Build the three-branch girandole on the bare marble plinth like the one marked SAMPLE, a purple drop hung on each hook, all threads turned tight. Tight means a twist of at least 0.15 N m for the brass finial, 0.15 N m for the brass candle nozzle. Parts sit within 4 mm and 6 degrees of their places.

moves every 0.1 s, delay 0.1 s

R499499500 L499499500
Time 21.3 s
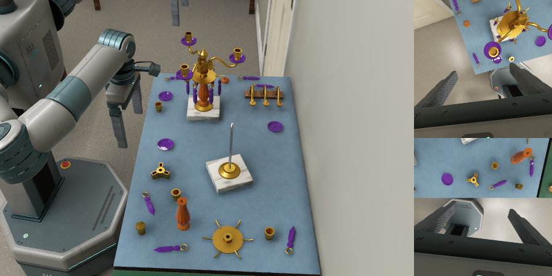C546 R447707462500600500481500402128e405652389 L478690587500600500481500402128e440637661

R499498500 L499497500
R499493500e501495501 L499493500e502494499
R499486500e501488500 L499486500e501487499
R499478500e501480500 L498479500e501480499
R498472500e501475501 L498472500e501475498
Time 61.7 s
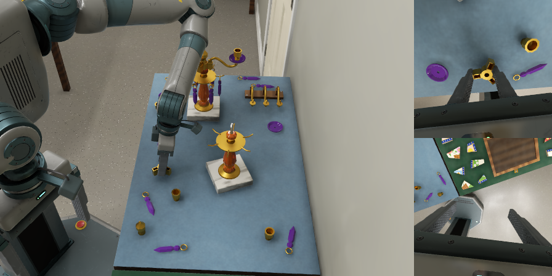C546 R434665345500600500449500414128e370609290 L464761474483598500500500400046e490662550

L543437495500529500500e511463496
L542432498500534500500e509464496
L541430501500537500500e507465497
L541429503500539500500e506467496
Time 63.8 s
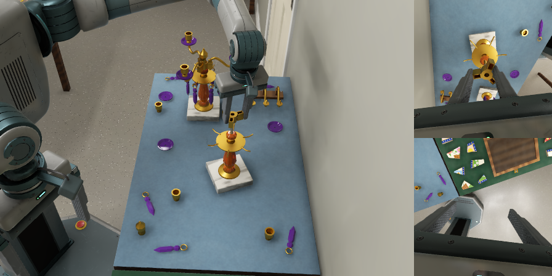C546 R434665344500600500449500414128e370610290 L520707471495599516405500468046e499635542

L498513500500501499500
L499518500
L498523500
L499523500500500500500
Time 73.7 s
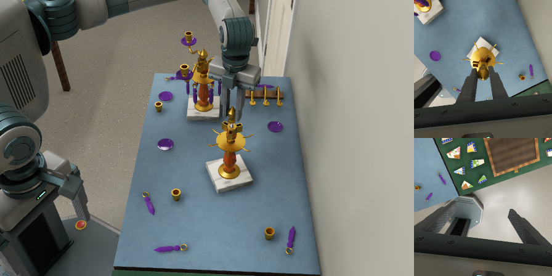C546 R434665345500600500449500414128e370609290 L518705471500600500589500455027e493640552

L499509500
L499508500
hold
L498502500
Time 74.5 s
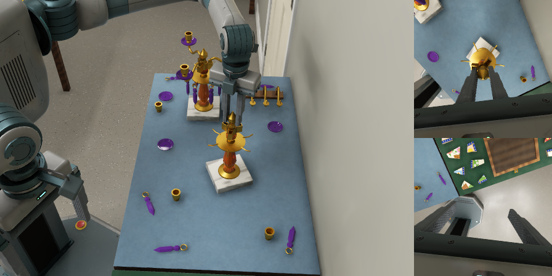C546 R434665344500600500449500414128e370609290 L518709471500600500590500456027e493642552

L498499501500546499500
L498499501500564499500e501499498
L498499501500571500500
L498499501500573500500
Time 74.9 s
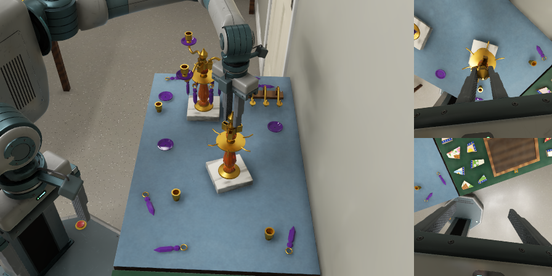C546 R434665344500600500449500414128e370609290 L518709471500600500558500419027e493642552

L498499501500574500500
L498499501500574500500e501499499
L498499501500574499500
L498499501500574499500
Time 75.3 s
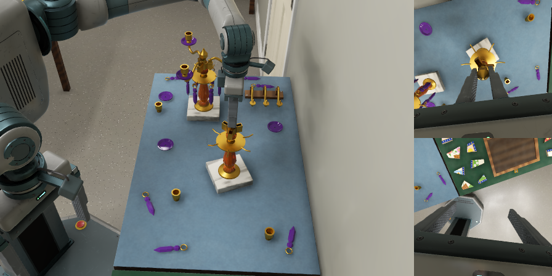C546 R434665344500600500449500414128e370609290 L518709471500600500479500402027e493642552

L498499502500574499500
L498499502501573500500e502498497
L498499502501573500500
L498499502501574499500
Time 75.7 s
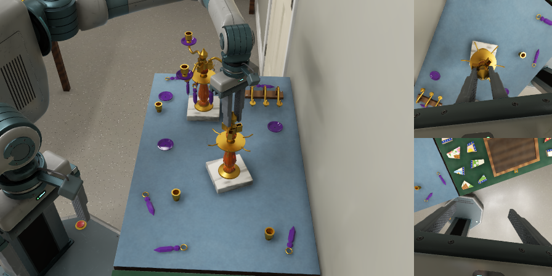C546 R434665344500600500449500414128e370609290 L518709470500600499414500449027e492641553

L498499502501574499500
L498499502501574499500e502499497
L498499502501574499500
L499499501500574499500
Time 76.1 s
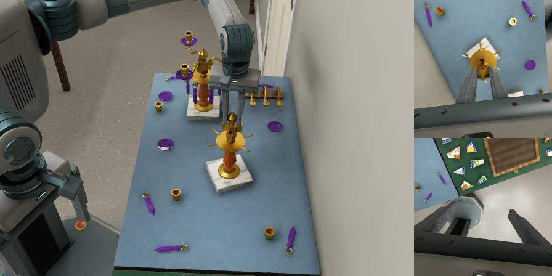C546 R434665344500600500449500414128e370609290 L518709471500600500405500530027e493641552

L499499501500574499500
L499499501500573499500e501497499
L499499501500573499500
L499499501500574499500
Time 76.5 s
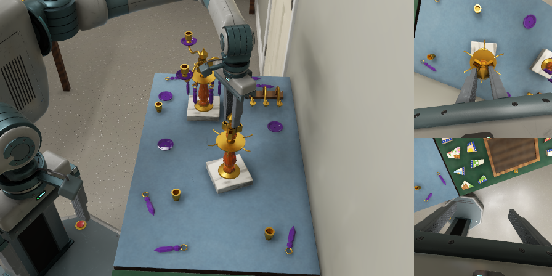C546 R434665344500600500449500414128e370609290 L518709471500600500458500591027e493641552

L499499501500574500500
L499499501500574500500
L499499501500574500500
L499499501500572500500e501499499
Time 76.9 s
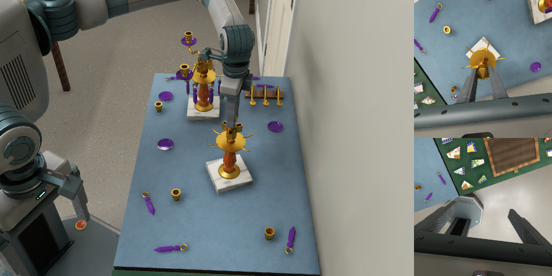C546 R434665344500600500449500414128e370609290 L518709471500600500539500592027e493641552

L499499501500554500500
L498499501500532500500
hold
hold
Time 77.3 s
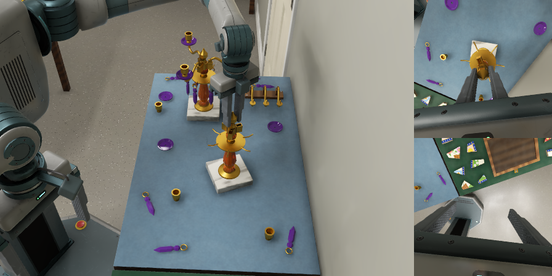C546 R434665344500600500449500414128e370609290 L518710471500600500583500556027e493640552

hold
hold
L498499501500476500513
L498499501500453500500
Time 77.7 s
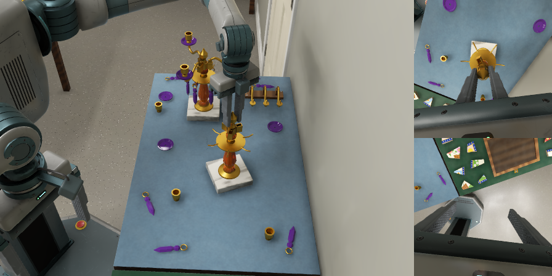C546 R434665344500600500449500414128e370609290 L518710471500600500584500555027e493640552

L499499501500434500500e501499499
L499499500500428500500
L500499499500426500500
L499499499500426500500
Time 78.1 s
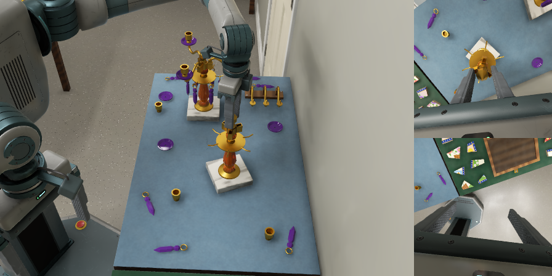C546 R434665345500600500449500414128e370609290 L518710471500600500528500596040e493640552

L499499500500426500500
L498499500500426500500
L499499500500426500500e501499499
L499499500500426500500
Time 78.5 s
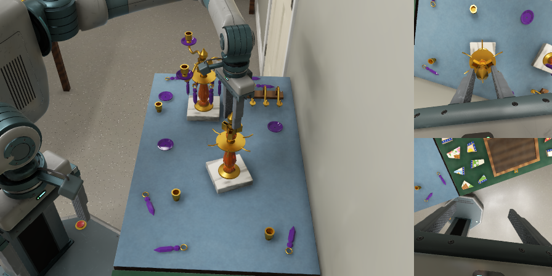C546 R434665345500600500449500414128e370609290 L518710471500600500447500585040e493641552

L499499500500426500500
L499499500500426500500
L498499500500426500500
L498499500500426500500e502501496
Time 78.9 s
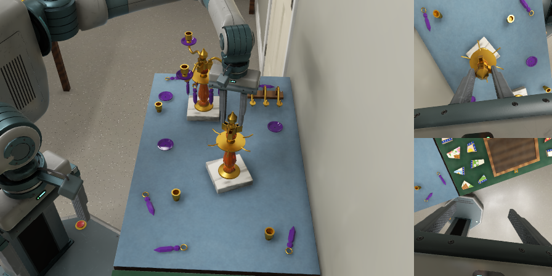C546 R434665345500600500449500414128e370609290 L518710471500600500401500516040e493641552

L498499500500426500500
L499499500500426500500
L499499500500426500500e502501497
L499499500500426500500
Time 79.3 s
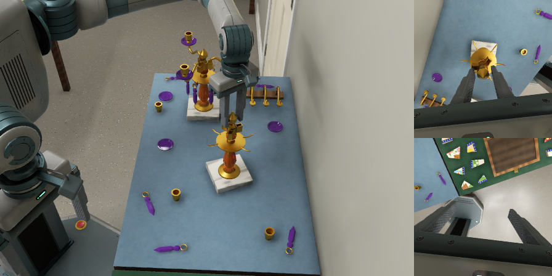C546 R434665345500600500449500414128e370609290 L518710471500600500422500437040e493641552

L499499500500426500500
L499499500499426500500e501500498
L499499500499426500500
L499498500499426500500
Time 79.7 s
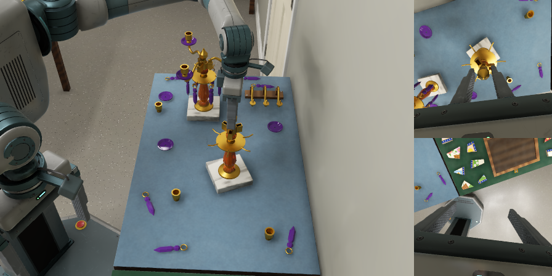C546 R434665344500600500449500414128e370609290 L518710471500600500495500400040e493642552

L498499500500426500500
L498499500500430500500e502499497
L498499500500449500500
L499499500
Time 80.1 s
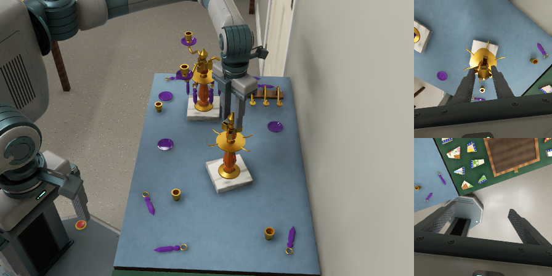C546 R434665345500600500449500414128e370609290 L518710471500600500570500428040e493642552

hold
L499499500500497500500
hold
hold
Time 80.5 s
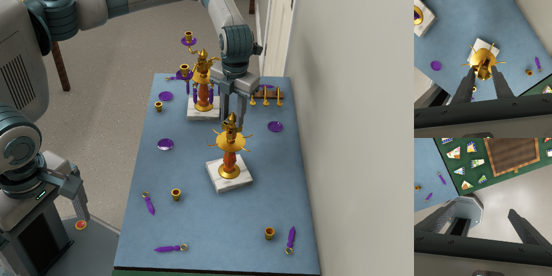C546 R434665345500600500449500414128e370609290 L518710471500600500580500440040e493641552

hold
L499499500500524500482
L498499500500547500500
L498499500500566500500
L498499501500572500500
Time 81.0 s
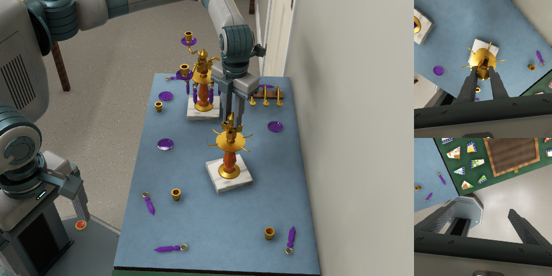C546 R434665344500600500449500414128e370609290 L518710471500600500566500425027e493642552

L497499501500574500500e501497499
L497499501500574500494
L497499501500575500500
L497499501500575500500
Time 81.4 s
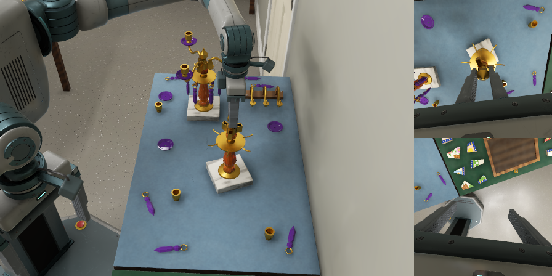C546 R434665344500600500449500414128e370609290 L518710471500600500490500400027e493641552

L497499501500575500500
L498499501500574500500
L498499501501574500500e502497498
L498499502501575500500
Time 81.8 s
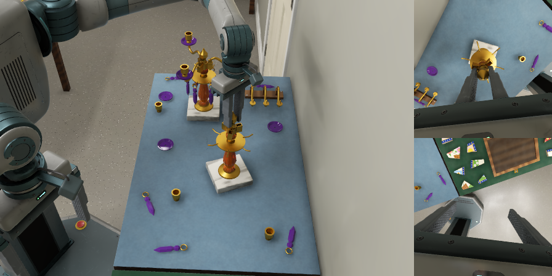C546 R434665344500600500449500414128e370609290 L518710470500600500419500441027e493642552

L498499502500575499500
L498499502500575499500
L498499502500574499500
L499499502501574499500
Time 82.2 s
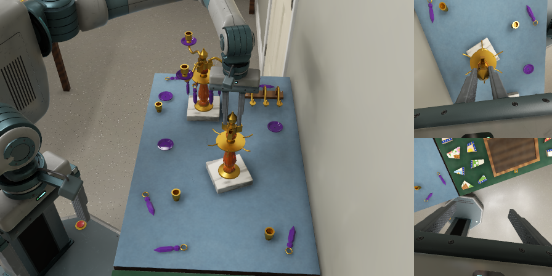C546 R434665344500600500449500414128e370609290 L518710470500600499402500522027e493641552

L499499502501575499500e501499499
L499499502501575499500
L499499502500575499500
L499499502500574499500e501498498
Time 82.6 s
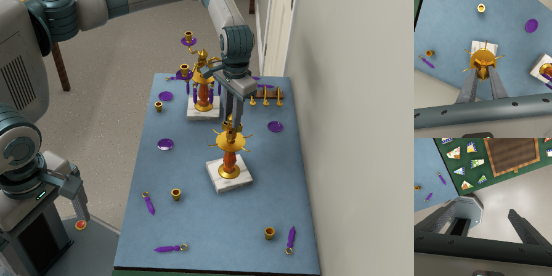C546 R434665344500600500449500414128e370609290 L518710470500600500451500587027e493641552

L499499502500574500500
L499499501500574500500
L499499501500575500500
L499499501500571500500
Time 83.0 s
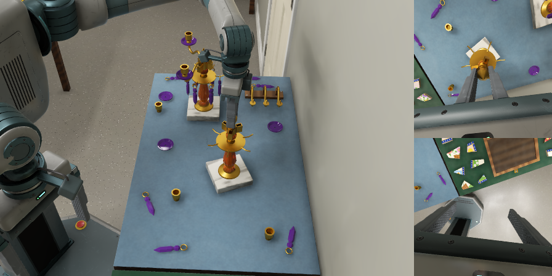C546 R434665344500600500449500414128e370609290 L518710471500600500533500595027e493640552

L499499501500551500500e501498499
L499499501500528500500
hold
hold
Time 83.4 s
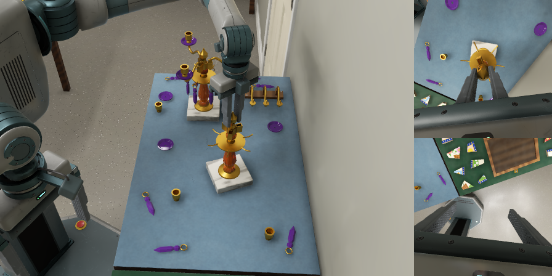C546 R434665344500600500449500414128e370609290 L518710471500600500583500556027e493640552

hold
hold
L499499501500477500513
L499499501500453500500
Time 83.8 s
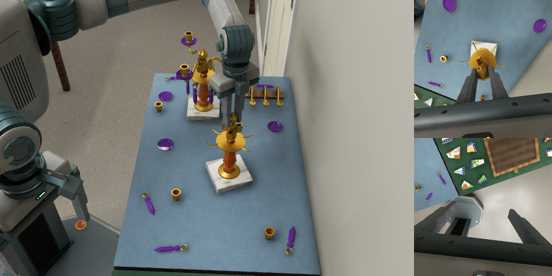C546 R434665344500600500449500414128e370609290 L518710471500600500584500555027e493640552

L499499501500434500500
L499499500500428500500
L499499499500426500500e502500497
L499499499500426500500
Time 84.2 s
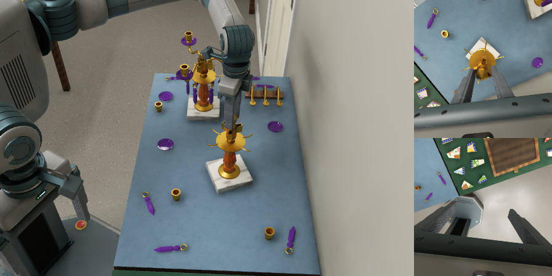C546 R434665345500600500449500414128e370609290 L518710471500600500528500596040e493641552

L498499499500426500500
L498498500500426500500
L498499500500426500500e501498499
L499499500500426500500
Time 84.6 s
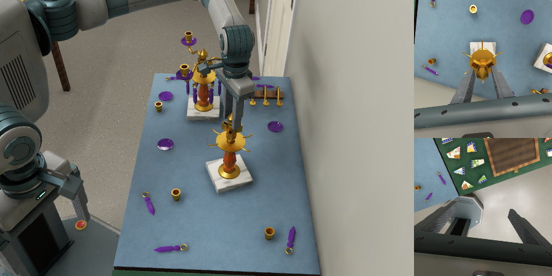C546 R434665345500600500449500414128e370609290 L518710471500600500447500585040e493641552

L499499500500426500500
L499499500500426500500
L499499500500425500500
L499499500500425500500
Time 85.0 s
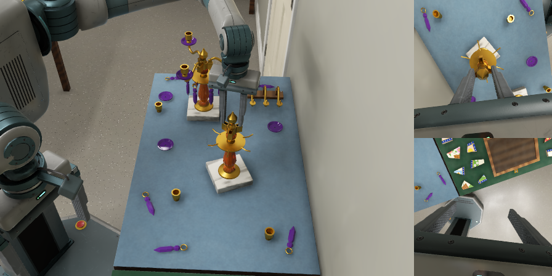C546 R434665345500600500449500414128e370609290 L518710471500600500401500517040e493641552

L498499500500426500500e502499497
L498499500500426500500
L499498500500426500500
L499498500500426500500
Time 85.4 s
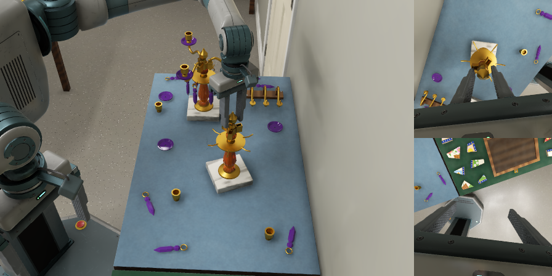C546 R434665345500600500449500414128e370609290 L518710471500600500422500437040e493641552

L499499500500426500500
L499499500499426500500
L498500500499425500500e501500498
L499499500499425500500
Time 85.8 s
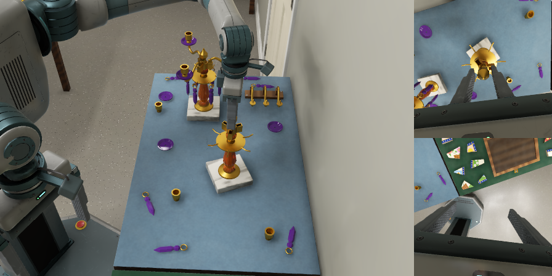C546 R434665344500600500449500414128e370609290 L518710471500600500495500400040e493642552

L499499500500426500500
L499499500500430500500
L499499500500449500500
hold
